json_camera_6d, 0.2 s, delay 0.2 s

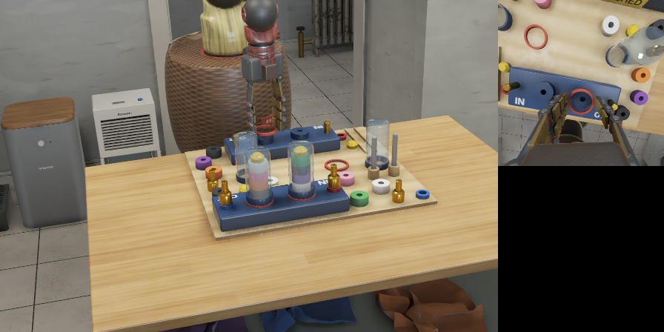R 41 -104 1765, 5 90 42, -90 23 -38, 57. Base. Camera 769, -6 -90 -44
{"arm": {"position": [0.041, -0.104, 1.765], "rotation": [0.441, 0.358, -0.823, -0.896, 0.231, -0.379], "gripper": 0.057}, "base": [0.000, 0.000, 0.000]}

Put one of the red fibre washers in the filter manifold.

{"arm": {"position": [0.040, -0.102, 1.766], "rotation": [0.441, 0.360, -0.823, -0.896, 0.231, -0.379], "gripper": 0.054}, "base": [0.000, 0.000, 0.000]}
